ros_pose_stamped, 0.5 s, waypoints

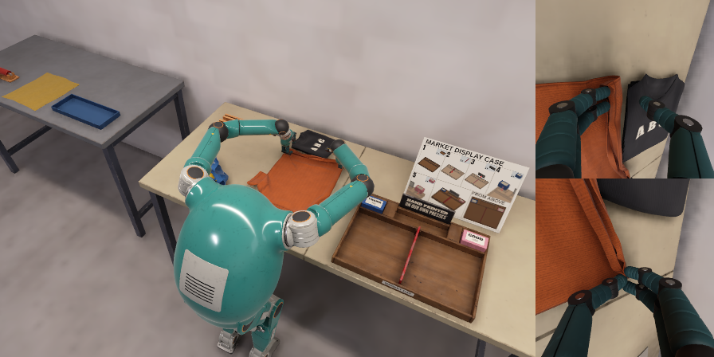R 755 -157 831, 57 0 -82, 82 1 57, 0, tips 0 -5 144, 12 7 146, -12 4 145. L 722 125 840, 50 0 -87, 87 0 50, 40, tips 0 29 145, 12 -28 147, -12 -28 147. Base. Camera -698 -549 2176, 61 35 -71, 49 -87 -1
right_pose: {position: {x: 0.7551, y: -0.1567, z: 0.8310}, orientation: {x: 0.670, y: 0.679, z: 0.210, w: 0.215}}
right_gripper: {position: 0.0000}
right_thumb: {thumb_x: 0.0000, thumb_y: -0.0050, thumb_z: 0.1436}
right_index: {index_x: 0.0115, index_y: 0.0073, index_z: 0.1456}
right_middle: {middle_x: -0.0115, middle_y: 0.0038, middle_z: 0.1451}
left_pose: {position: {x: 0.7217, y: 0.1248, z: 0.8402}, orientation: {x: 0.684, y: 0.683, z: 0.182, w: 0.181}}
left_gripper: {position: 0.0398}
left_thumb: {thumb_x: 0.0000, thumb_y: 0.0290, thumb_z: 0.1454}
left_index: {index_x: 0.0115, index_y: -0.0278, index_z: 0.1468}
left_middle: {middle_x: -0.0115, middle_y: -0.0281, middle_z: 0.1466}
base: {forward: 0.0000, left: 0.0000, turn_left: 0.000}

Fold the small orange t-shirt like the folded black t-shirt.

right_pose: {position: {x: 0.7597, y: -0.1561, z: 0.8366}, orientation: {x: 0.670, y: 0.679, z: 0.210, w: 0.214}}
right_gripper: {position: 0.0268}
right_thumb: {thumb_x: 0.0000, thumb_y: -0.0225, thumb_z: 0.1456}
right_index: {index_x: 0.0115, index_y: 0.0214, index_z: 0.1466}
right_middle: {middle_x: -0.0115, middle_y: 0.0214, middle_z: 0.1471}
left_thumb: {thumb_x: 0.0000, thumb_y: 0.0288, thumb_z: 0.1454}
left_index: {index_x: 0.0115, index_y: -0.0279, index_z: 0.1468}
left_middle: {middle_x: -0.0115, middle_y: -0.0272, middle_z: 0.1466}
base: {forward: -0.0002, left: 0.0000, turn_left: 0.000}
